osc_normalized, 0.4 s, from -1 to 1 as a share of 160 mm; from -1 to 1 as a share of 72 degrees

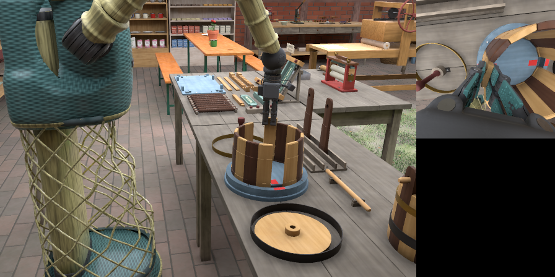R 712 -242 199, -1 0 -100, -31 -95 0, 13. Base. Camera 329 -1619 666, 10 93 -36, 99 -11 1

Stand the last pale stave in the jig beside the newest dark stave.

[0.006, -0.002, -0.095, 0.000, 0.000, 0.000, 1.00, 0.000, 0.000, 0.000]
